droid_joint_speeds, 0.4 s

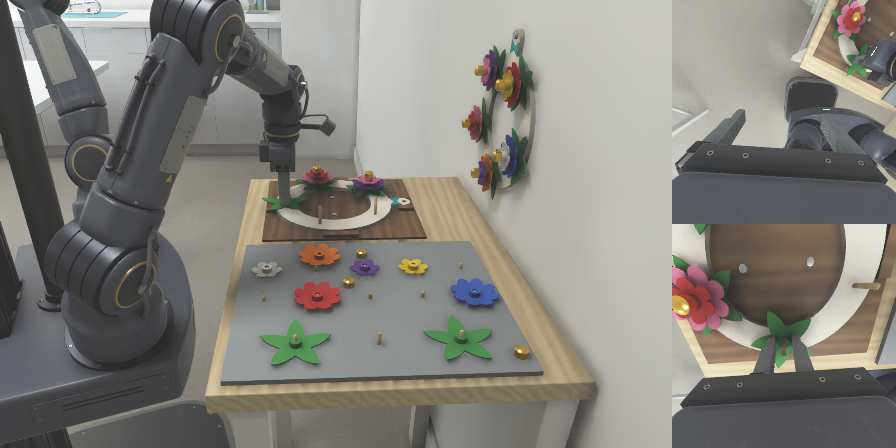R joints -39 38 5 93 -19 65 72, 389 58 29, 0 0 -100, -31 -95 0, 23. L joints -17 -11 -2 91 -20 104 10, 299 279 251, 0 0 -100, 0 -100 0, 110. Torso joints 401. Base. Camera 127 -875 473, 33 82 -47, 93 -37 1

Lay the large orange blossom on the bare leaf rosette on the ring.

[-0.03, -0.06, 0.01, -0.09, 0.03, 0.15, -0.02, 0.79, 0.00, 0.00, 0.00, 0.00, 0.00, 0.00, 0.00, 0.00, 0.000, 0.000, 0.000, 0.000]
